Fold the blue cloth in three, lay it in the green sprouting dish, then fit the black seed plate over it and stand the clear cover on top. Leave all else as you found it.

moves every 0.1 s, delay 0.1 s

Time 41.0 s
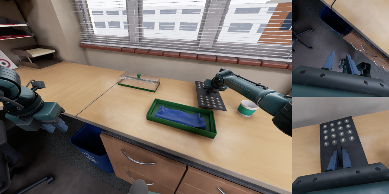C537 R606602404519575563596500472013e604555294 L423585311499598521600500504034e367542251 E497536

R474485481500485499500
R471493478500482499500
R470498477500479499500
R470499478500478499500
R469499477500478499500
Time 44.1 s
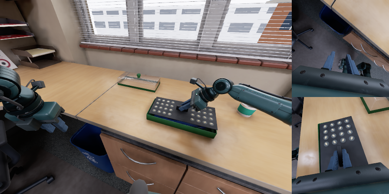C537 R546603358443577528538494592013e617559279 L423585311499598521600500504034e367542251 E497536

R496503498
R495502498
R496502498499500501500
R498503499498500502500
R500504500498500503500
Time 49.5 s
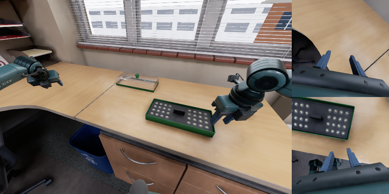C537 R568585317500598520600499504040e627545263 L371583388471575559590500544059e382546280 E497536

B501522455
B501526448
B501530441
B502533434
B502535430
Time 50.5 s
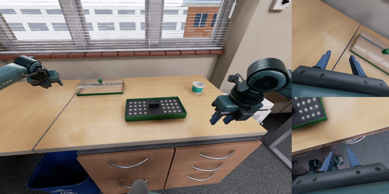C537 R568585317500598521600499504040e628545267 L371583388471575559590500544059e383546277 E497536

B502535429
B502533433
B502531439
B501527446
B500524453
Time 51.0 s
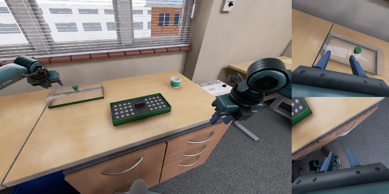C537 R568585317500598521600499504040e628545266 L371583388471575559590500544059e383545278 E497536

B500519461
B500515471
B500509481
B500504491
hold
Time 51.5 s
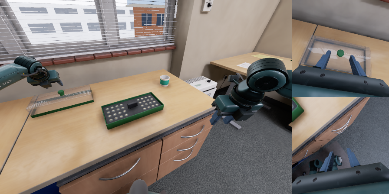C537 R568585317500598521600499504040e628545263 L371583388471575559590500544059e382546280 E497536

hold
hold
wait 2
L499504502
L498508505
L497517509
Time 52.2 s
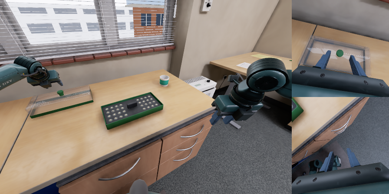C537 R568585317500598520600499504040e627545263 L371583388471575559590500544059e382546280 E497536

L496523511500500500493
L495526512
L495524512
L496520511
L496516509
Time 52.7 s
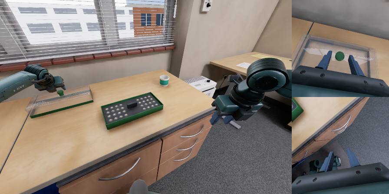C537 R568585317500598520600499504040e628545263 L369594393471576559590500544052e388550286 E497536

L497510506
L498506503
L499502502
hold
hold
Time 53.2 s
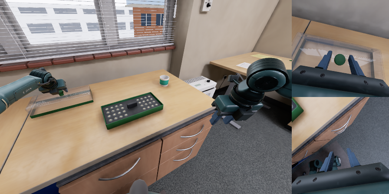C537 R568585317500598520600499504040e627545263 L367600396471575559590500544052e392553289 E497536

hold
L500500500500500500460
L500500500500500500460
L500500500500500500460
L500500500500500500460
L500500500500500500467
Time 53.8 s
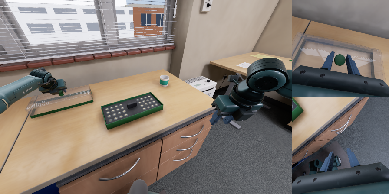C537 R568585317500598520600499504040e628545263 L367600396471575559590500544031e392553289 E497536

hold
L500498500
L501494500
L503487500
L506479499
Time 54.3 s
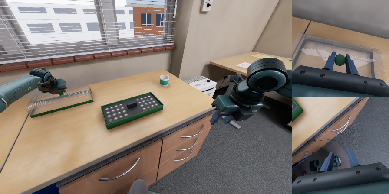C537 R568585317500598520600499504040e628545263 L368597396471576559590500544030e392551289 E497536

L513473497
L522470496
L533472495
L542478493
L550486492501500500500
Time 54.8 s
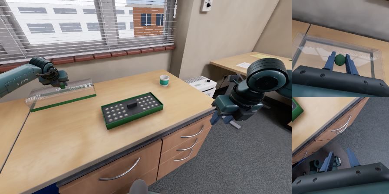C537 R568585317500598520600499504040e628545263 L381584394471575559590500544030e388545286 E497536

L556494491
L559498490501501499500
L561499490501501499500
L561499490502500500500
L561499490
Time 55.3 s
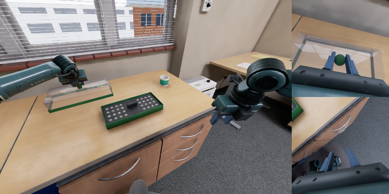C537 R568585317500598520600499504040e628545263 L412582388471574561590499544030e391544289 E497536

L560499490
L561499490501501500500
L560500490
L560500490501500500500
L561499490501500499500
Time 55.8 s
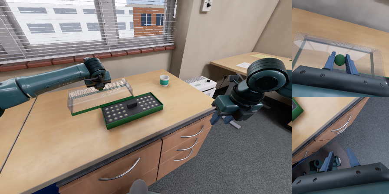C537 R568585317500598520600499504040e628545263 L440582383471573562590499544030e400544295 E497536

L560498490
L558499490501501500500
L555501490502501500500
L547504491
L538506493501500500500
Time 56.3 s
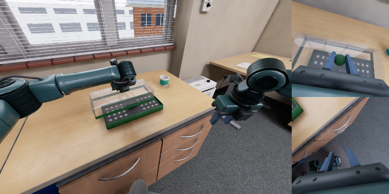C537 R568585317500598520600499504040e627545263 L472582376471571564590497544030e421544305 E497536

L526506496
L514505498
L506503499
hold
L501500499
